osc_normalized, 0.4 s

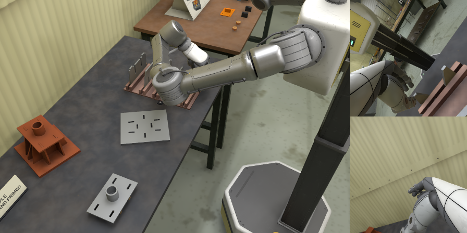R 655 -33 503, 13 88 -46, 99 -10 10, 104, tips 9 -10 133, 25 112 135, 7 113 135, -11 113 131. L 483 76 108, 2 -34 -94, 100 7 0, 23, tips 15 -31 134, 26 -70 136, 7 -70 135, -11 -43 72. Camera -120 1122 1037, 41 -58 -71, -82 -58 0

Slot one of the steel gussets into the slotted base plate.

[0.000, 0.000, 0.000, 0.000, 0.000, 0.000, -1.00, 0.000, 0.000, 0.000, 0.000, 0.000, 0.000, 0.000, 0.000, 0.000, 0.000, 0.000, 0.000, 0.005, -0.009, -0.082, 0.002, 0.002, -0.015, 0.72, 0.008, -0.032, 0.000, -0.003, 0.035, 0.004, 0.000, 0.032, 0.000, 0.000, 0.000, 0.000]
